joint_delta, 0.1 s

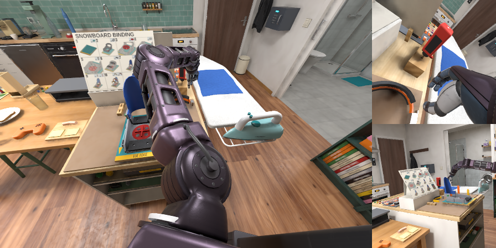R joints 115 49 93 66 -97 -48 -31, 184 -748 145, 2 8 -100, 2 -100 -8, 30, tips 12 18 104, 20 61 105, 6 61 105, -8 34 55, -18 32 50. Torso joints 652. Base. Head -78 46. Camera 66 -82 514, 14 -68 -72, -98 -20 0

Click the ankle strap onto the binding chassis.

R498500505497501501496500t500500500i500500500m500500500r500500500l500500500 B500500500
